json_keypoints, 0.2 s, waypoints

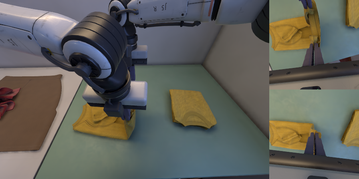R 479 35 951, -3 -6 -100, -5 -100 6, 4. L 333 43 951, 21 -5 -98, -6 -100 4, 4. Base. Head 3 45. Camera 151 4 1260, 70 4 -71, 5 -100 0
{"right": {"points": [481.9, 42.4, 1070.7, 479.2, 47.1, 950.2, 478.1, 23.4, 951.7]}, "left": {"points": [307.9, 49.2, 1068.6, 332.4, 30.7, 951.9, 333.8, 54.7, 950.9]}, "base": [0.0, 0.0, 0.000], "head": [0.052, 0.787]}

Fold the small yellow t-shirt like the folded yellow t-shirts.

{"right": {"points": [482.9, 62.7, 1078.9, 480.2, 63.5, 958.5, 479.2, 43.6, 960.1]}, "left": {"points": [309.9, 69.2, 1077.0, 333.3, 49.3, 960.3, 334.8, 74.8, 959.1]}, "base": [-0.2, 0.0, 0.000], "head": [0.053, 0.788]}
